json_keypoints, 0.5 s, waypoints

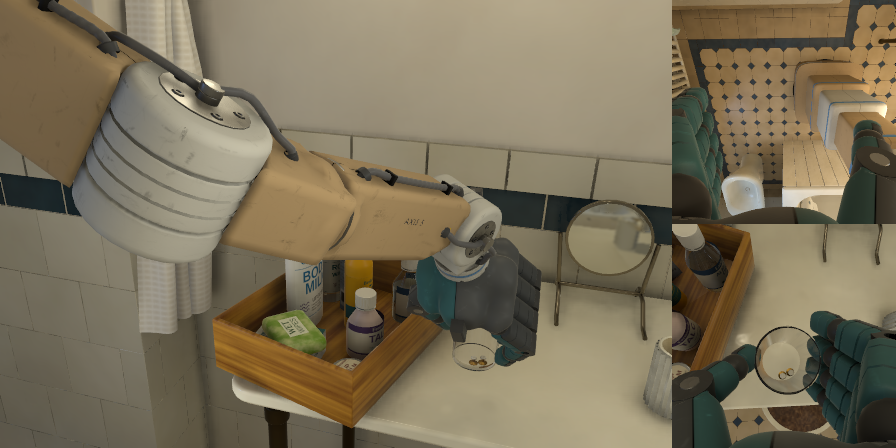R 423 -726 135, 60 -9 -79, -3 -100 9, 54, tips 0 -41 180, 43 39 183, 14 39 183, -14 39 183, -43 39 183. L 280 337 379, 0 0 -100, 0 -100 0, 156, tips 0 97 180, 43 -93 183, 14 -93 183, -14 -93 183, -43 -93 183. Camera -336 -769 600, 87 28 -40, 31 -95 0
{"right": {"points": [350.1, -714.7, 230.5, 423.9, -689.0, 132.2, 421.4, -762.4, 138.8], "thumb": [0.0, -40.9, 179.6], "index": [42.7, 38.6, 183.4], "middle": [14.2, 38.6, 183.4], "ring": [-14.2, 38.6, 183.4], "little": [-42.7, 38.5, 183.4]}, "left": {"points": [280.7, 336.8, 499.4, 280.3, 248.8, 379.2, 280.4, 425.2, 379.6], "thumb": [0.0, 96.6, 180.2], "index": [42.7, -93.4, 183.4], "middle": [14.2, -93.4, 183.4], "ring": [-14.2, -93.4, 183.4], "little": [-42.7, -93.4, 183.4]}}

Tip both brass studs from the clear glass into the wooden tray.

{"right": {"points": [379.4, -694.1, 257.7, 424.2, -683.2, 143.0, 436.9, -739.1, 158.0], "thumb": [0.0, -28.1, 177.0], "index": [42.7, 32.8, 182.4], "middle": [14.2, 32.8, 182.4], "ring": [-14.2, 32.6, 182.4], "little": [-42.7, 32.8, 182.3]}, "left": {"points": [280.9, 336.7, 499.4, 280.7, 248.6, 379.4, 280.8, 425.0, 379.5]}}
